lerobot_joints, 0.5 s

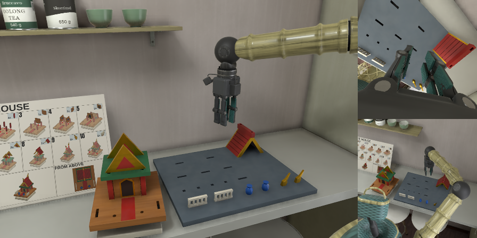R joints 133 25 55 87 -50 -81 21, 787 -83 199, 0 0 -100, 43 -90 0, 31. Torso joints 534. Camera -17 289 535, 90 -23 -36, -25 -97 -2
{"j1.pos": 133.1, "j2.pos": 24.6, "j3.pos": 54.6, "j4.pos": 86.9, "j5.pos": -50.2, "j6.pos": -81.0, "j7.pos": 21.0, "grip.pos": 28, "t1.pos": 534.3}

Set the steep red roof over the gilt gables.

{"j1.pos": 130.5, "j2.pos": 27.7, "j3.pos": 48.2, "j4.pos": 79.7, "j5.pos": -51.1, "j6.pos": -80.2, "j7.pos": 28.3, "grip.pos": 32, "t1.pos": 535.2}
